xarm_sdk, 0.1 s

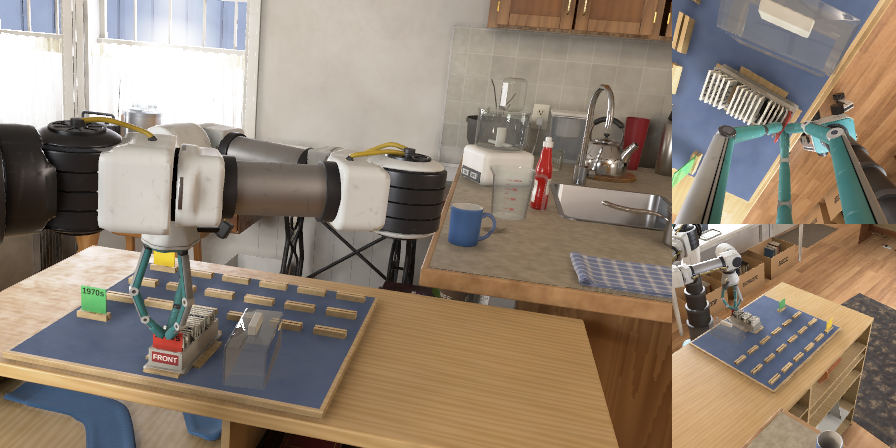R 225 -386 80, 5 0 -100, -69 72 -3, 3, tips 0 -10 199, 5 4 199, -6 5 199. Base. Camera -772 -22 561, 80 -54 -27, -54 -84 8
arm.set_servo_cartesian([224.8, -386.0, 79.9, -178.3, 2.1, -136.2])
arm.set_gripper_position(16)
arm.move_thumb(0.0, -9.6, 199.3)
arm.move_index(5.1, 4.4, 199.1)
arm.move_middle(-6.1, 4.7, 199.2)
base.move(0.0, 0.0, 0.0)

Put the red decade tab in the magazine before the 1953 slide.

arm.set_servo_cartesian([224.8, -386.1, 79.9, -178.3, 2.1, -136.2])
arm.set_gripper_position(31)
arm.move_thumb(0.0, -11.6, 199.3)
arm.move_index(7.1, 5.4, 199.1)
arm.move_middle(-8.1, 5.7, 199.2)
